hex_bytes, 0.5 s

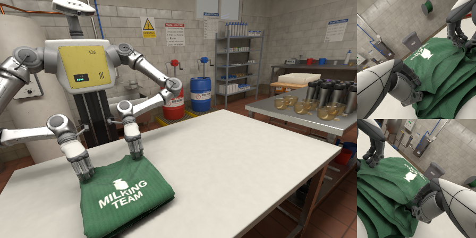R -392 417 510, 11 99 -12, 70 -16 -70, 5, tips 18 46 130, 24 65 133, 7 69 134, -11 69 132. L -234 417 626, 8 99 -15, -45 17 88, 15, tips 16 -34 134, 25 -66 135, 7 -66 135, -11 -66 131. Base. Camera 1308, -3 37 93, 100 7 0

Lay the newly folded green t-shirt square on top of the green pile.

80882E8047998007FDFFF80883F7F38017CE7F77FF7C98038017CE80080B7DA7FE8697FE804FAD8077C880380186A803800863801801856801800800800
